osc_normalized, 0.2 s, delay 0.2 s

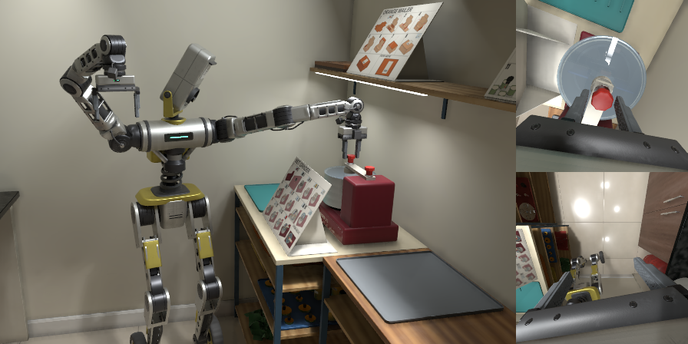R 402 -280 518, 0 0 -100, 0 -100 0, 110. L 377 656 296, 0 0 -100, 13 99 0, 47. Base. Camera 1892 -513 749, -86 42 -27, 43 90 2

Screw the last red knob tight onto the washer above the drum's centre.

[0.000, 0.000, 0.000, 0.000, 0.000, 0.000, -1.00, 0.000, 0.000, 0.000, 0.000, 0.001, 0.443, 0.15, 0.000, 0.000, 0.000]
